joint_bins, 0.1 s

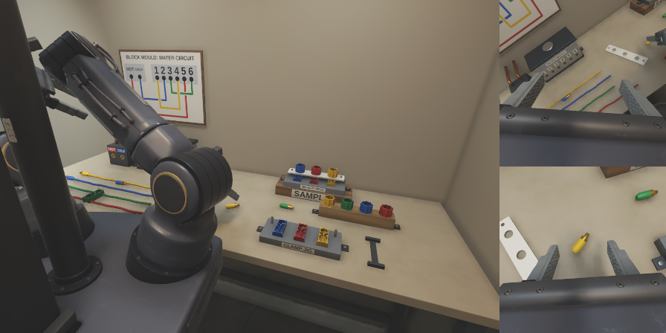R joints -74 76 -55 138 11 -24 -122, 410 -156 79, 67 -28 -69, -38 -92 0, 69. L joints -1 -41 -11 134 14 41 100, 312 240 368, 74 -37 -56, -63 -69 -37, 110. Torso joints 558. Base. Camera -327 -375 491, 91 17 -38, 19 -98 2

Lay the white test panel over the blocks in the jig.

131 125 131 125 115 116 120 161 128 128 128 128 128 128 128 255 128 128 128 128
